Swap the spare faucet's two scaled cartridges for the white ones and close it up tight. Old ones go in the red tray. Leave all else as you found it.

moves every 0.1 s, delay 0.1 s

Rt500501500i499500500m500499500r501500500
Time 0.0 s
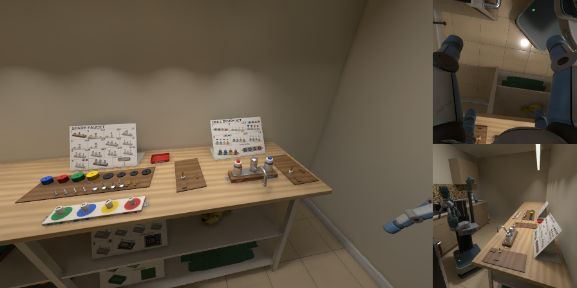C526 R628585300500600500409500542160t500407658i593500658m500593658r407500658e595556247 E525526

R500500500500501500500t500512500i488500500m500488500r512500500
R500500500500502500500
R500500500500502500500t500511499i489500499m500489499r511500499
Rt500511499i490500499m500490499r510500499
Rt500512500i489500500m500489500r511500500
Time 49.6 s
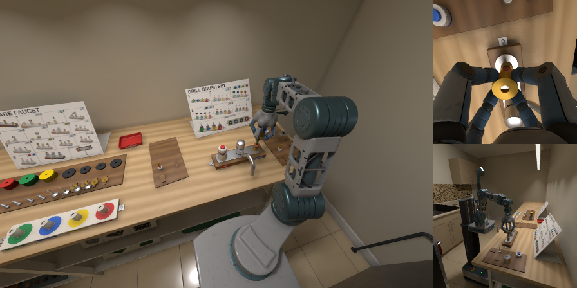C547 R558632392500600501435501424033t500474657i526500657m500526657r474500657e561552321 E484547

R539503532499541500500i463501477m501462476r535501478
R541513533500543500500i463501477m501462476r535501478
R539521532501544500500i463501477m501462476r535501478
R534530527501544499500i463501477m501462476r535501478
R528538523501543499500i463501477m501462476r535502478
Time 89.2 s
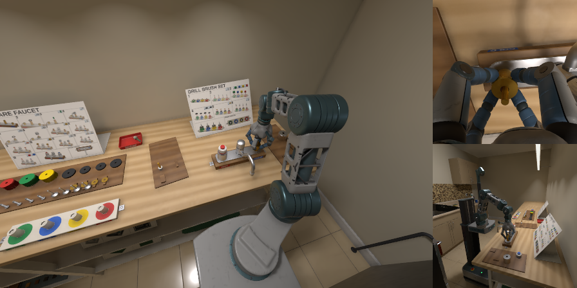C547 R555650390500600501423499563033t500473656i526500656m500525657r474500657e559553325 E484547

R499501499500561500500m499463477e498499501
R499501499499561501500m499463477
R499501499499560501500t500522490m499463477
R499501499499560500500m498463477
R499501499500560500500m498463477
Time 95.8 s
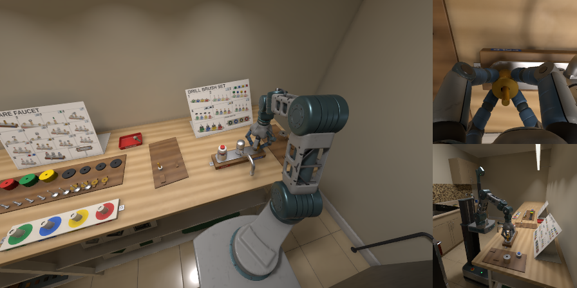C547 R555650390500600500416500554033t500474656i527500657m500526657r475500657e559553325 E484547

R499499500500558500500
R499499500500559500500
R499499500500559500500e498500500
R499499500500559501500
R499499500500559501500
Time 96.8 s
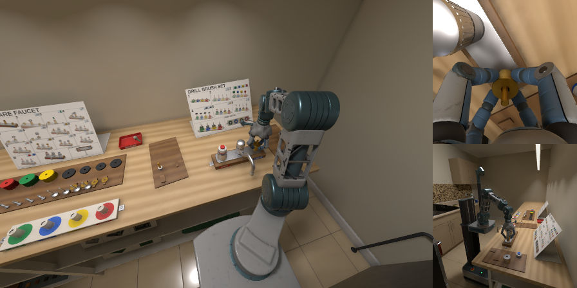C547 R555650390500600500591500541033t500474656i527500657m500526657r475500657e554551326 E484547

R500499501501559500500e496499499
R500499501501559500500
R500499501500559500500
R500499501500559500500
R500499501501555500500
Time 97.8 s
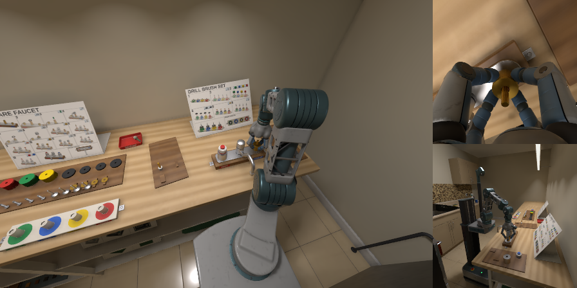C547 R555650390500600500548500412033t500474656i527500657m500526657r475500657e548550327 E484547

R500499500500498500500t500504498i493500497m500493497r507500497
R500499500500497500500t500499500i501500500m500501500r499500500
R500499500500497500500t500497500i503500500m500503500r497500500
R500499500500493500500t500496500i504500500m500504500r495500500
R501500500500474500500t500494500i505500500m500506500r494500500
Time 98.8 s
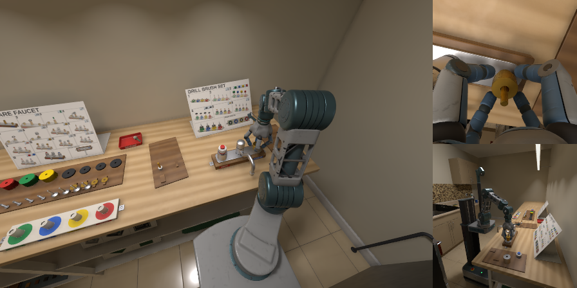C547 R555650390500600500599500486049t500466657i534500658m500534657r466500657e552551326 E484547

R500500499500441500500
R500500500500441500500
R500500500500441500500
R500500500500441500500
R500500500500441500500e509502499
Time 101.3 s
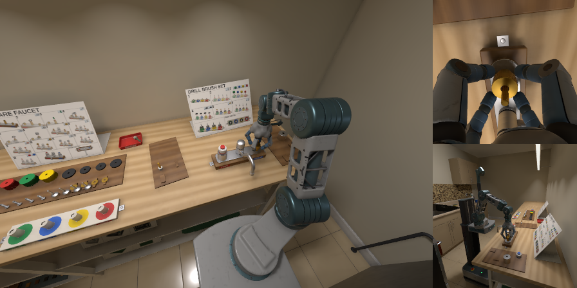C547 R555650390500600500447500415049t500466657i534500658m500534657r466500657e561555324 E484547

R500500500500503500500i495500500m500495500r504500500
R500500500500503500500t500504500i495500500m500495500r504500500
R500500500500503500500i495500500m500495500r504500500
R500500500500504500500t500504500i498500500m500499500r504500500
R500500500500508500500t500499500i498500499m500498499r501500500
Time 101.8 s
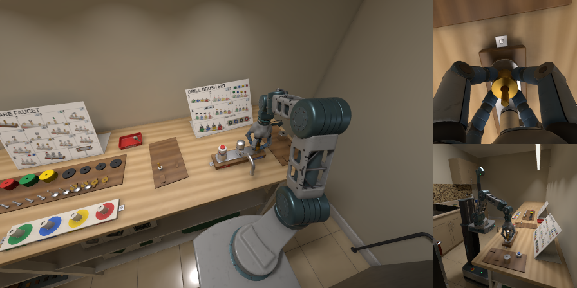C547 R555650390500600500443500418037t500472657i528500658m500528658r472500658e561555324 E484547

R500500500500526500500t500509496i483500492m500484493r515500493
R500500500500546500500t500517491i470500484m500471484r528500485
R500500500500556500500t500518491i470500484m500471484r529500484
R500499500500558500500t500519491i468500482m500468483r531500483
R500499500500559500500t500521490i465500479m500465480r534500480
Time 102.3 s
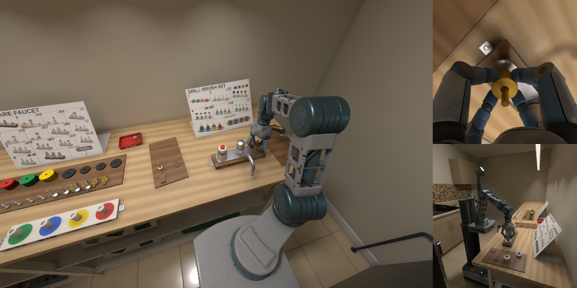C547 R555650390500600500402500482033t500474656i526500657m500526657r473500657e560554325 E484547

R500499500500559500500t500522488i463500477m500464478r535500478
R500499500500559500500t500522489
R500499500500559500500e499500500
R500499500500559500500
R500499500500558500500
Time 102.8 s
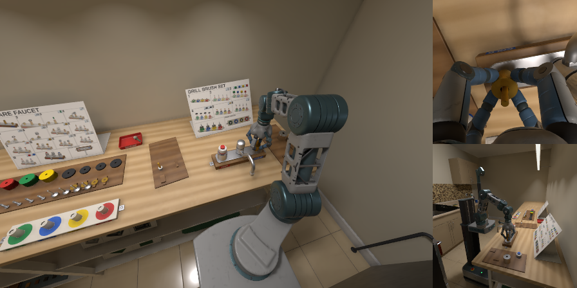C547 R555650390500600500429500571033t500474656i526500657m500526657r474500657e559553325 E484547

R500499500500558500500
R500499500500559500500
R500499500500559500500
R500499500500559500500
R500499500500558500500
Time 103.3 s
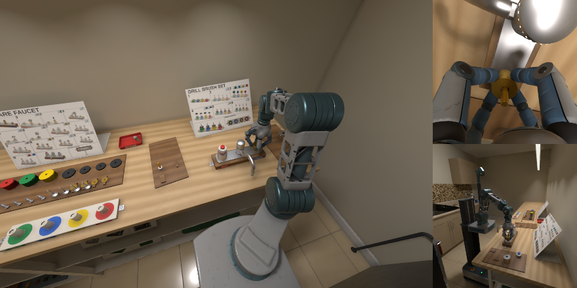C547 R555650390500600500528500596033t500474656i526500657m500526657r474500657e557552325 E484547

R500499500500558500500e498499500
R500499500500559500500
R500499500500559501500
R500499500500559500500
R500499500500558500500
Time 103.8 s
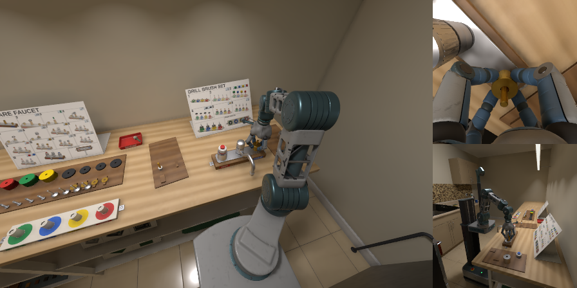C547 R555650390500600500598500521033t500474656i526500657m500526657r474500657e554551326 E484547

R500499500500558500500
R500499500500558500500
R500499500500559500500
R500499500500555500500e495499499
R500499500500535500500
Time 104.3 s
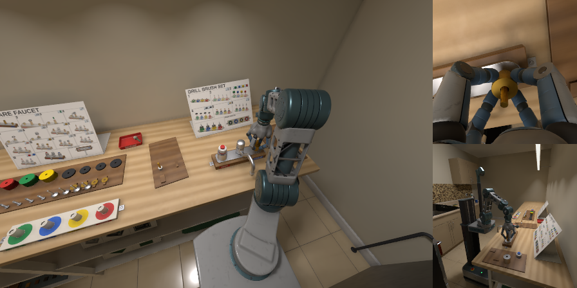C547 R555650390500600500566500425033t500474656i526500657m500526657r474500657e550551327 E484547

R500499500500513500500
Rt500520491i466500480m500467481r533500481
Rt500514494i473500486m500474487r526500487
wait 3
R500498500
hold
hold
R500498500501499500500t500508497i486500494m500486494r514500494
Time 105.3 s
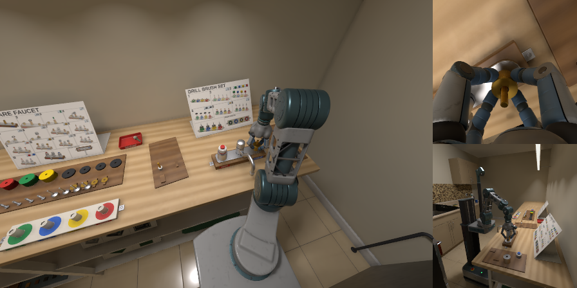C547 R555650390500600500549500413033t500474656i526500657m500526657r473500657e549551327 E484547

R500498500501497500500t500499500i501500500m500499500r501500500
R500498500500496500500t500498500i502500500m500502500r498500500
R500499500500493500500t500496500i504500500m500504500r496500500
R500500500500474500500
R500500500500453500500t500498500
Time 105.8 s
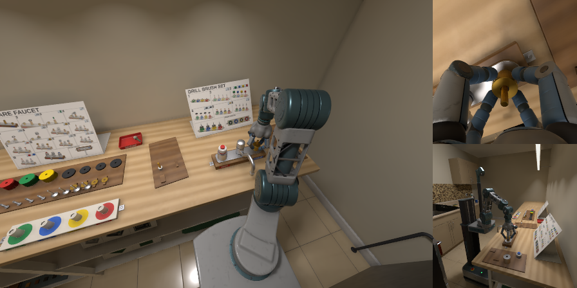C547 R555650390500600501558500419040t500470656i529500657m500530657r470500657e549551326 E484547

R500500500500443500500t500499500i504500500m500503500r498500500
R500500500500441500500t500498501m500503500r498500500
R500500500500441500500r498500500
R500500500500441500500t500498501r498500500
R500500500500441500500m500501500e510502499
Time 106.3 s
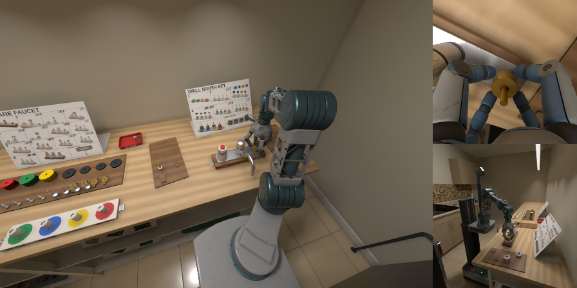C547 R555650390500600500600500508047t500467657i534500658m500533657r467500657e553551326 E484547

R500500500500441500500
R500500499500441500500
R499500500500441500500
R500500500500441500500
R501500500500441500500
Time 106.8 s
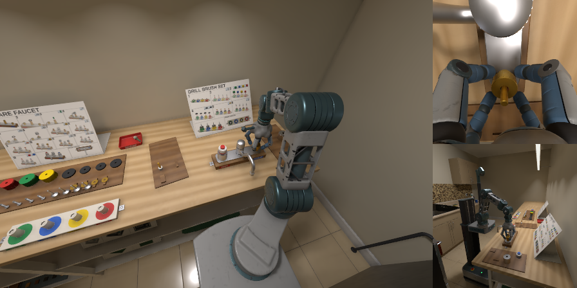C547 R555650390500600500539500592048t500467657i534500658m500534657r466500657e556552325 E484547

R500500500500441499500
R499500500500441499500
R499500500500441500500
R501500500500441500500
R501500500500441500500
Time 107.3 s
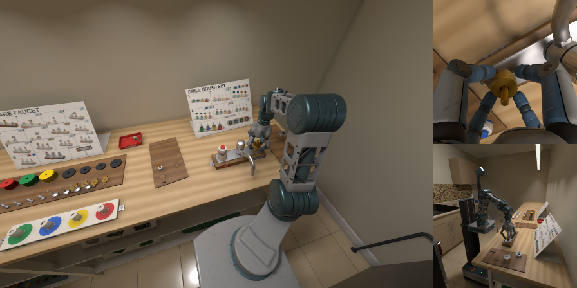C547 R555650390500600500437500578048t500467657i534500658m500534657r466500657e558553325 E484547

R500500500500441500500
R499500500500441500500e506503498
R500500500500441499500
R500499499501441500500
R499500500500441500500
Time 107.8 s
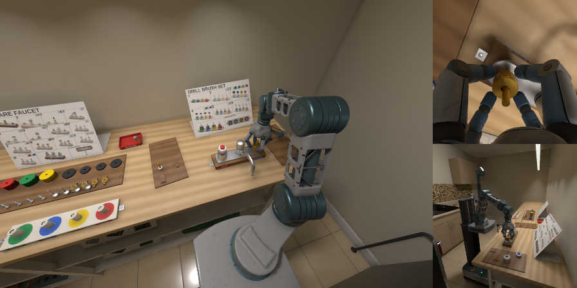C547 R555650390500600500402500481048t500467657i534500658m500534657r466500657e560554325 E484547

R500500500500441500500
R501500500500445500500
R500500500501465500500
hold
hold
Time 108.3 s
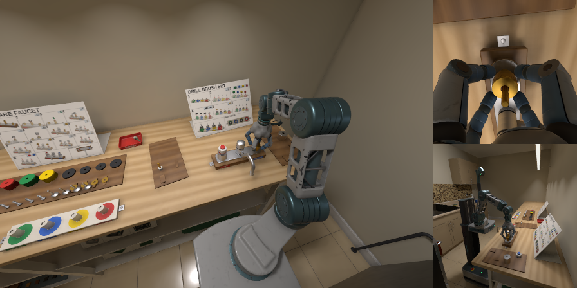C547 R555650390500600500449500414048t500467657i534500658m500534657r466500657e561555324 E484547

hold
hold
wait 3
R500500500500501500500t500505500i495500500m500495500r504500500
R500500500500502500500
R500500500500503500500t500505500i495500500m500495500r504500500
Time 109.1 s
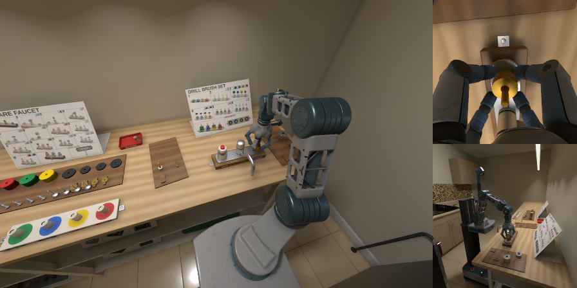C547 R555650390500600501448500415044t500469658i532500658m500532657r468500657e561555324 E484547

R500500500500504500500t500505500i495500500m500495500r504500500
R500500500500504500500t500505500i495500500m500495500r504500500
R500500500500507500500t500500499i499500500m500499500r504500500
R500500500500526500500t500505498i492500497m500492497r506500498
R500501500499547500500t500515493i478500489m500477489r520500490
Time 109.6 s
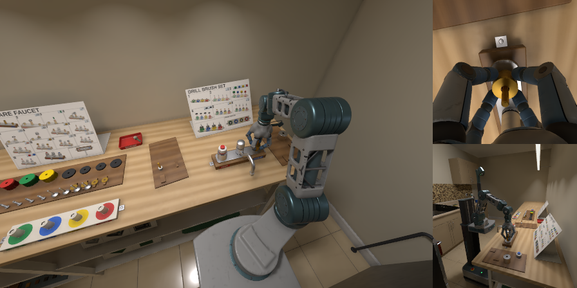C547 R555650390500600501438500421037t500472658i528500658m500529658r472500658e561555324 E484547

R500501500499557500500t500524488i465500480m500465480r533500481
R500500500500558500500t500526486i462500477m500462477r536500478e499500500
R500500500500559500500i463500477
R500499500500559500500
R500499500500559500500t500524487
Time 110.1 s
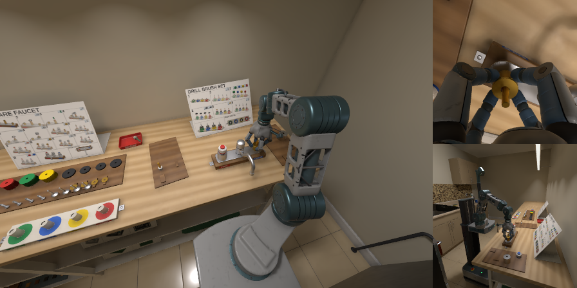C547 R555650390500600500401500513033t500475657i526500657m500527657r474500657e560554325 E484547

R500499500500559500500m500463477
R500499500500559500500
R500499501500559500500
R500499501500559500500e499499501
R500499501500559500500
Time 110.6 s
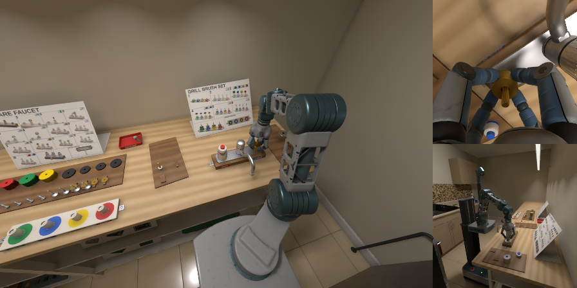C547 R555650390500600500464500593033t500475657i526500657m500527657r474500657e558553325 E484547

R500499501500559500500
R500499501500559500500
R501499501500559500500
R501499500500559500500
R501499500501559500500
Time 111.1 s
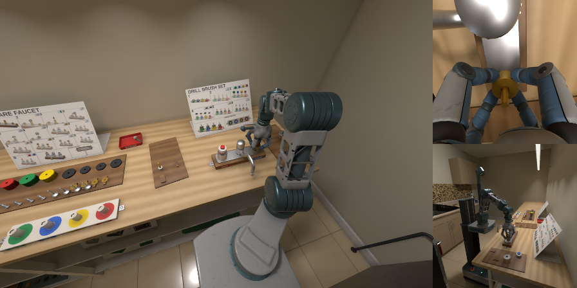C547 R555651390500600500565500576033t500475657i526500657m500527657r474500657e556552326 E484547

R501499500501559500500
R501499500500559500500e497500501
R501499500500559501500
R501499500500559501500t500522489i466500480m500466479r532500481
R501499500500559500500t500523488i465500478m500464478r533500480
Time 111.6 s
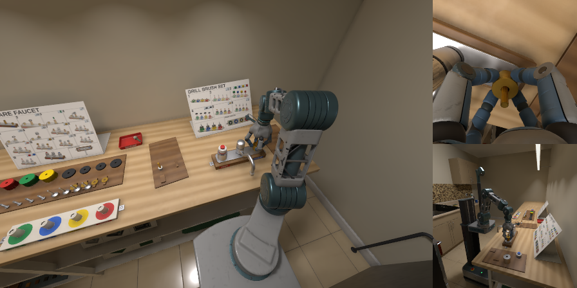C547 R555651390500600500598500480033t500474657i526500657m500527657r474500657e553551326 E484547

R501499500500560500500t500524488i463500477m500463477r535500479
R501499500500557500500
R501500500500538500500
R500500499500517500500
Ri467500479r538500477
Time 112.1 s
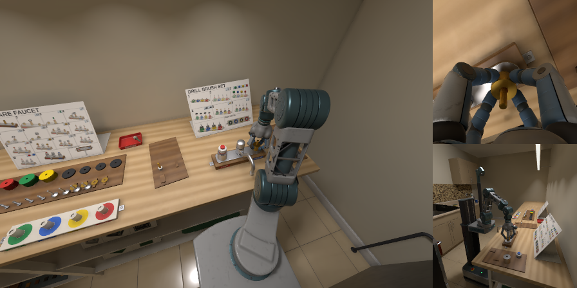C547 R556651390500600500551501414033t500475657i524500656m500527657r471500657e549551327 E484547

Rr539500476
Rt500518492i474500486m500470484r530500484
R499500498499500500500t500506498i491500496m500489496r511500496
R499500499499499500500t500499500i501500500m500501500r499500500
R499500499500498500500t500497500i503500500m500503500r497500500
R499500499500497500500t500496500i504500500m500505500r495500500
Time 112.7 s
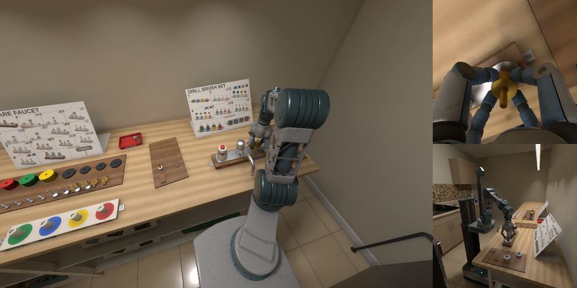C547 R555650390500600500551500414037t500473657i526500657m500529658r470500658e549551327 E484547

R499496499t500484500i517500500m500516500r484500500
R499492500t500482500i520500500m500514500r488500500
R500486500500503500500t500489500i513500500m500509500
R500481500500505500500t500498500i504500500r498500500
R500473500500504500500
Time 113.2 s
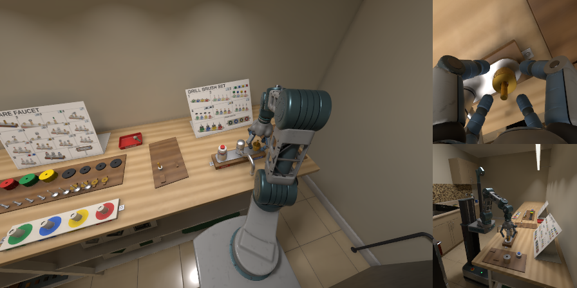C547 R555646390500600500551500414068t500455657i544500657m500543658r457500658e549550325 E484547

R502468501500501500500e502498490
R512471508500496500500e507500499
R524479515499492500500e511503511
R536488523499489500500e516507521
R543495527500487500500
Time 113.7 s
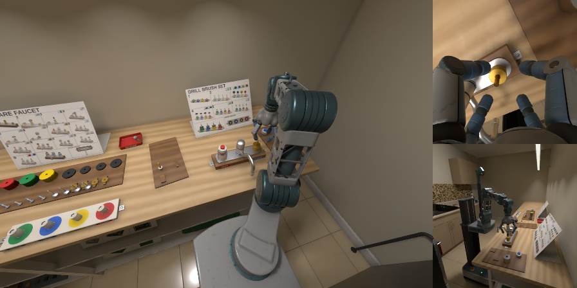C547 R562633394500600500556500417067t500457657i543500657m500543658r457500658e551550323 E484547

R546500528500487500500
R546503529500487499500
R545507529501486499500
R545511528501487500500
R543517527501487500500
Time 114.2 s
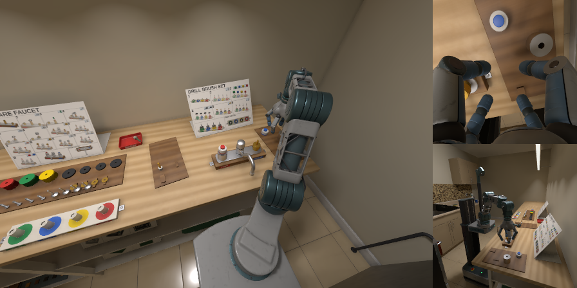C547 R586634409500600499574500433067t500457657i543500657m500543658r457500658e562558339 E484547

R540523526501487499500
R533529521501487499500
R525532516501489499500
R514526509501492500500
R505517504
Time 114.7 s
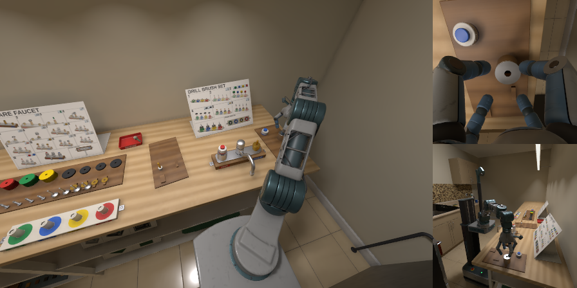C547 R603647419500600499587500451067t500457657i543500657m500543658r457500658e573574353 E484547

R500507501501498499500
hold
hold
R500500500
R500502500
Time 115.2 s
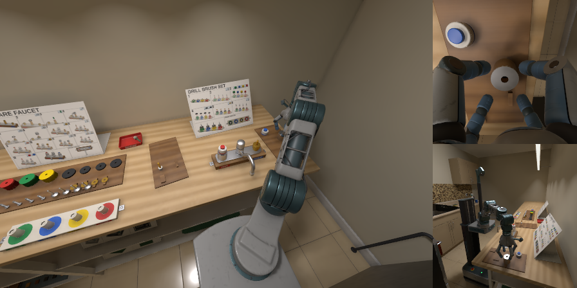C547 R603650420500600500588500453067t500457657i543500657m500543658r457500658e574575355 E484547

R500509500
R500517500
R500520500
R500518500
R500510500
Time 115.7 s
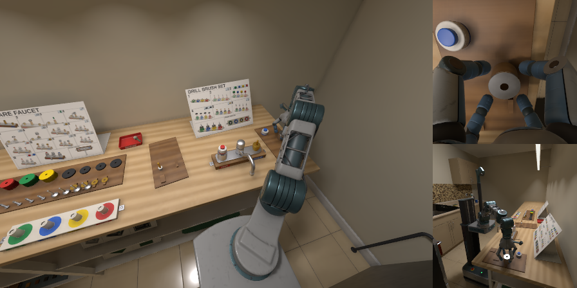C547 R603657420500600500588500453067t500457657i543500657m500543658r457500658e575577355 E484547

hold
hold
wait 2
Rt500505500i495500500m500494500r505500500
hold
Rt500505500i495500500m500494500r505500500
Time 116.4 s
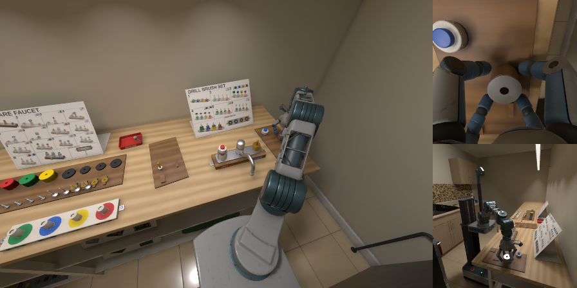C547 R603658420500600500588500453062t500459657i541500657m500540658r459500658e575577356 E484547

Rt500505500i495500500m500494500r505500500
Rt500505500i495500500m500494500r505500500
Rt500505500i495500500m500494500r505500500
Rt500505500i495500500m500494500r505500500
Rt500499500i495500500m500499500r506500500
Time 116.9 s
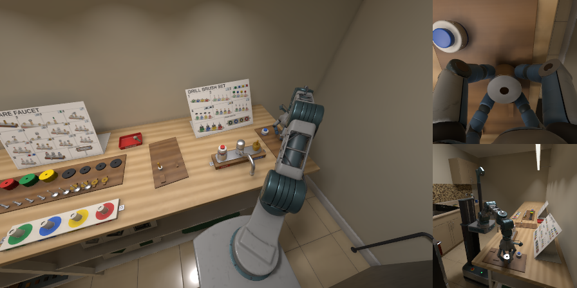C547 R603658420500600500588500453047t500466658i533500657m500533658r466500658e575577356 E484547

R500501500i499500500r500500499
Rt500511496i486500495m500483493r515500494
Rt500521492i472500487m500469485r529500486
Rt500527487i462500478m500460477r539500478
R500495500i463500479
R500485500t500525488r538500479
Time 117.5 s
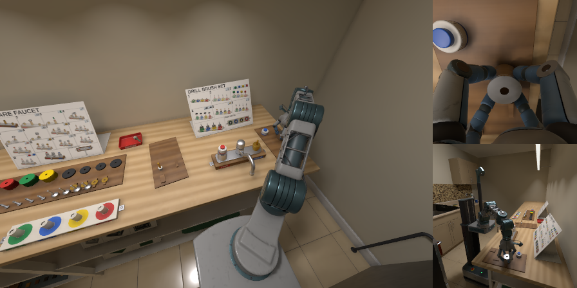C547 R603658420500600500588500453043t500468656i531500657m500531657r468500657e575577355 E484547

R500475500
R499469500
R496462498e499493494
R490455493
R480455486
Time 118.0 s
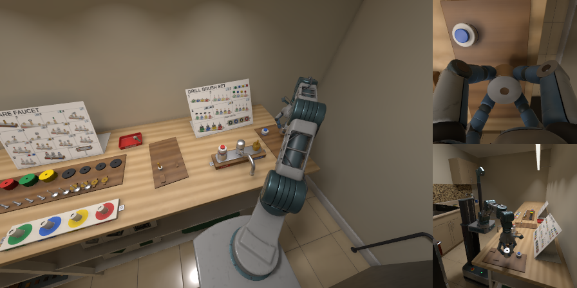C547 R602643419500600500588500453043t500468657i531500657m500531657r468500657e574574353 E484547

R468461480
R459471476499500501500
R456478472
R454485471
R452490470
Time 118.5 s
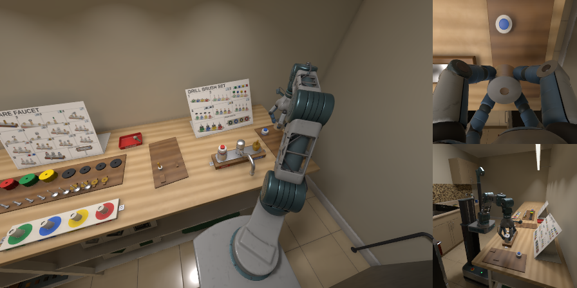C547 R584626408500600501588500453043t500468656i531500657m500531657r468500657e564559340 E484547

R452495470
R452499470e482486467
R455505472e486490471
R462512476e489493477
R473519484
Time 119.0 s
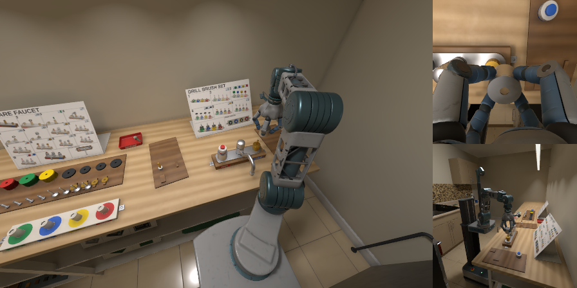C547 R560626393500600501588500453043t500468656i531500657m500531657r468500657e553550323 E484547

R487523492
R497524498
R501523500
R501518500
hold
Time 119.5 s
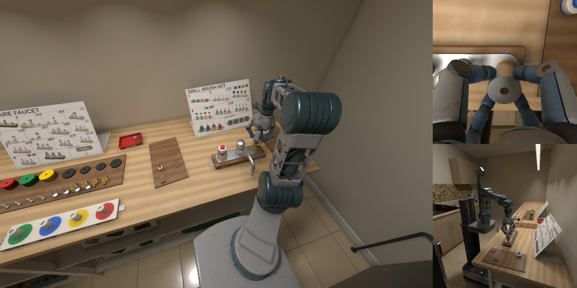C547 R555638390500600500588500453043t500468656i531500657m500531657r468500657e551550321 E484547

hold
hold
hold
R500507500
R500513500
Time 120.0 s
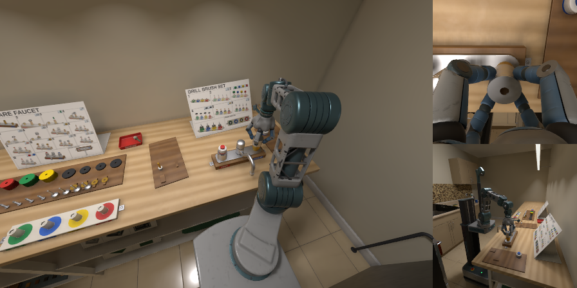C547 R555639390500600500588500453043t500468656i531500657m500531657r468500657e552550322 E484547

R500514500
R500510500
hold
R500501500
Ri464501479r538501479
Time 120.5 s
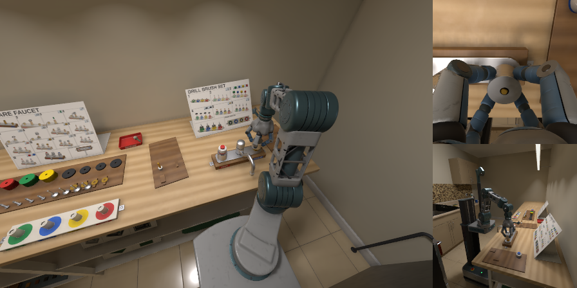C547 R555644390500600500588500453043t500468656i531500657m500531657r468500657e552550324 E484547

Ri464501479r538501479
R500501500i464501479r538501479
R500509500i464501479r538501479
R500517500i464501479r538501479
R500515500i464502479r538502479
R500509500i464502479r538502479
Ri464502479r538502479
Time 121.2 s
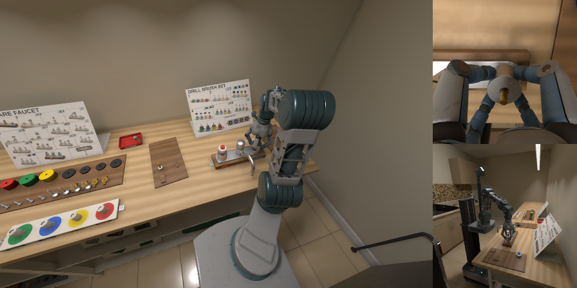C547 R555650390500600500588500453043t500468656i531500657m500531657r468500657e552551326 E484547

Ri464502479r538502479
Ri464502479m500461477r538502479
Ri464502479r538502479
Rt500519492i472501486m500469484r529501486
R500500500500502500500t500507498i490501496m500489496r510501496
R500500500500503500500t500499500i501500500m500501500r499500500
R500501500500504500500t500497500i503500500m500503500r497500500
R500500500500503500500t500495500i505500500m500505500r495500500
